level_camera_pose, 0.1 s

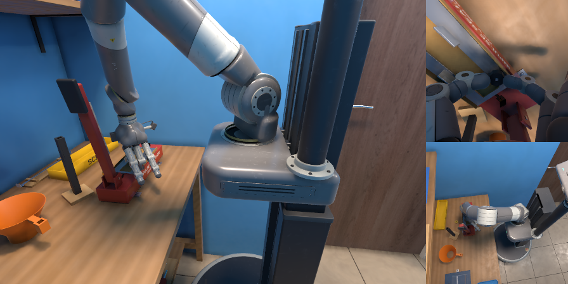R -293 433 712, 0 100 0, 64 0 -77, 19, tips 0 -23 157, 30 122 160, 0 20 159, -30 121 160. Base. Camera 511, 0 43 90, 100 1 0
R427608428500600500564500423019t500500500i500500500m500500500r500500500 B500500500

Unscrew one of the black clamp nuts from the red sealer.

R427608428500600500586500450003t500514492i500492507m500477487r500492506
